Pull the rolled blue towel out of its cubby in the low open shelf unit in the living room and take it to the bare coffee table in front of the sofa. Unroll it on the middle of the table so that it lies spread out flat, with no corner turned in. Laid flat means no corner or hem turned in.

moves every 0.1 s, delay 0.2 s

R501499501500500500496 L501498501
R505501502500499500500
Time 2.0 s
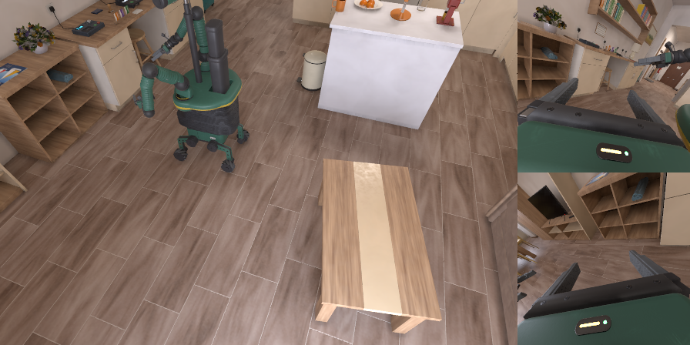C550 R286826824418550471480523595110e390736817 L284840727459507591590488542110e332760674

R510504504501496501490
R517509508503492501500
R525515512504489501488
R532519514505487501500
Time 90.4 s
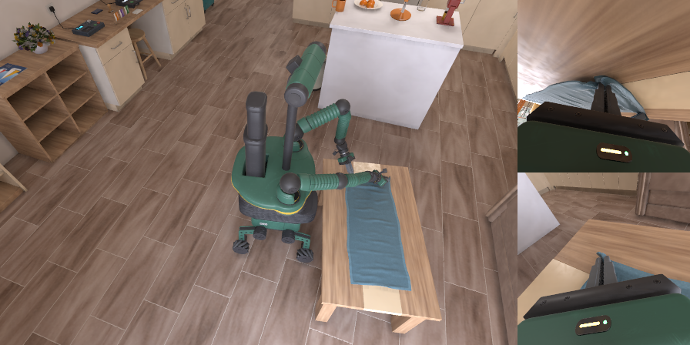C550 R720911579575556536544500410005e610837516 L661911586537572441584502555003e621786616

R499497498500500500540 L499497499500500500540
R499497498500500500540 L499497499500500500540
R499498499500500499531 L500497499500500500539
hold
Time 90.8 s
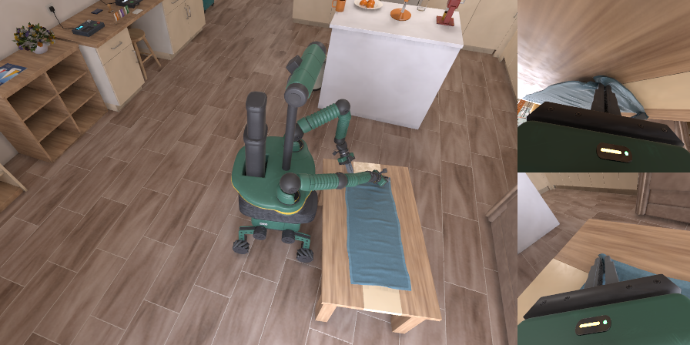C550 R720911578574556536544500410015e610837517 L661911586537572441584502555007e621786616

hold
L500498499
R498497499
R498493499 L500494499
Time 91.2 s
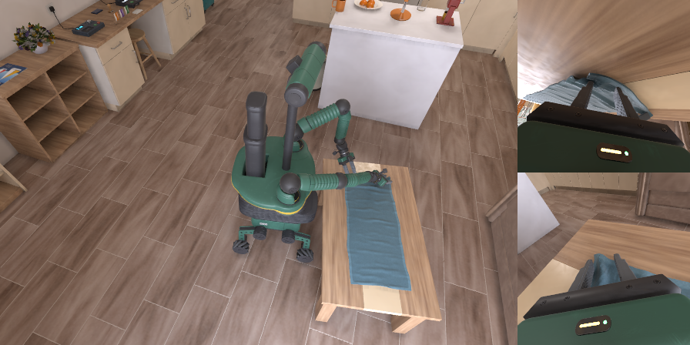C550 R721911578575556536544499410046e610837517 L661911586537572441584502555046e621785616

R498488499 L499488499
R497479498 L499481500
R495471497e511472481 L499474501
R491465493 L499467503
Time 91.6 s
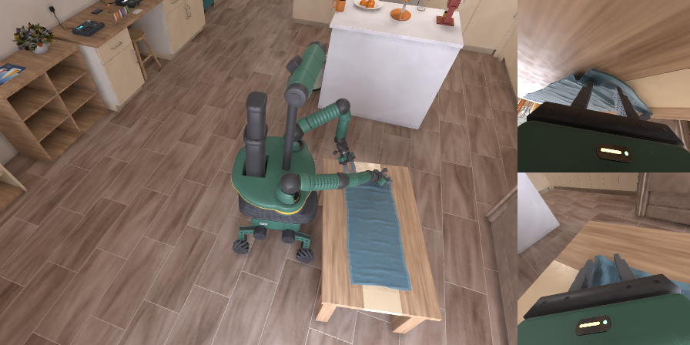C550 R720909579575556536544499410046e611835515 L661909586537572441584502555046e621784616

R486462489 L498462505
R481459486 L498459508
R479457484 L498457510
R479459484500500501500 L497457511
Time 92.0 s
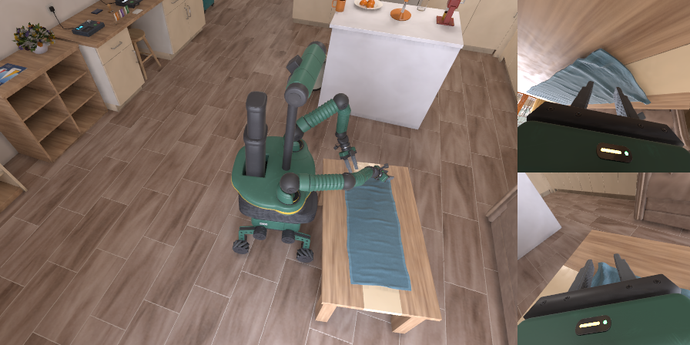C550 R717895576575555536544499410046e616821503 L660896588537572441584502555046e615772613

R480463486 L497460510
R484472489 L498470508
R490481492 L499480504
R495490496 L500490502
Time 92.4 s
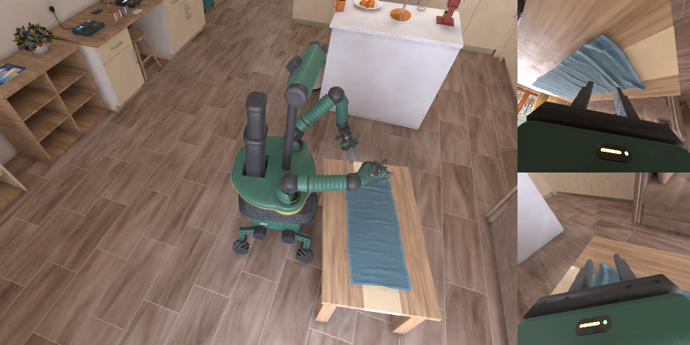C550 R709878570575556536544499410046e616805489 L659878593537572441583502555046e606760611

hold
hold
hold
hold
